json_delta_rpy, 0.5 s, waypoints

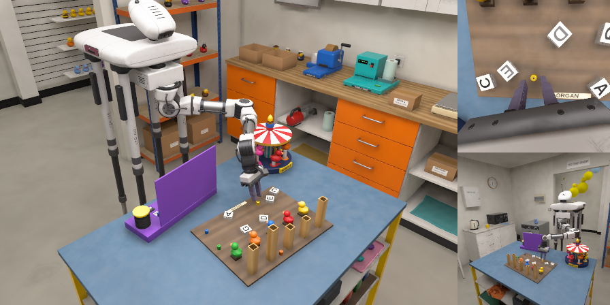R 815 2 902, 25 4 -97, 14 -99 0, 28. Base. Camera 1594 -923 1846, -61 60 -52, 70 71 0

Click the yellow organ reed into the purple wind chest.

{"arm": {"position": {"x": 5.2, "y": 0.7, "z": -22.1}, "rotation": {"roll": 0.1, "pitch": -0.2, "yaw": 0.0}}, "base": {"forward": -0.1, "left": -0.1, "turn_left": 0.0}}
